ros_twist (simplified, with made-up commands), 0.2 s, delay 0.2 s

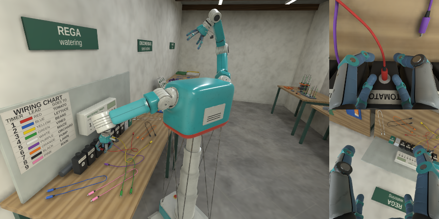R 286 -183 817, 57 28 -77, -26 95 15, 126, tips 0 -73 123, 72 0 123, 0 72 123, -72 0 123. L 375 513 68, 16 12 -98, -98 9 -15, 49, tips 0 32 123, 32 0 123, 0 -30 123, -32 0 123. Base. Camera -656 778 777, 74 -57 -36, -59 -80 5

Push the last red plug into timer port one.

right_twist: {linear: {x: 0.002, y: 0.000, z: 0.000}, angular: {x: 0.00, y: 0.00, z: 0.00}}
right_gripper: {position: 0.126}
right_thumb: {thumb_x: 0.000, thumb_y: 0.000, thumb_z: 0.000}
right_index: {index_x: 0.000, index_y: 0.000, index_z: 0.000}
right_middle: {middle_x: 0.000, middle_y: 0.000, middle_z: 0.000}
right_ring: {ring_x: 0.000, ring_y: 0.000, ring_z: 0.000}
left_twist: {linear: {x: -0.035, y: -0.033, z: 0.046}, angular: {x: 0.00, y: 0.00, z: 0.00}}
left_gripper: {position: 0.054}
left_thumb: {thumb_x: 0.000, thumb_y: 0.000, thumb_z: 0.000}
left_index: {index_x: 0.000, index_y: 0.000, index_z: 0.000}
left_middle: {middle_x: 0.000, middle_y: 0.000, middle_z: 0.000}
left_ring: {ring_x: 0.000, ring_y: 0.000, ring_z: 0.000}
cmd_vel: {linear: {x: 0.000, y: 0.000}, angular: {z: 0.00}}
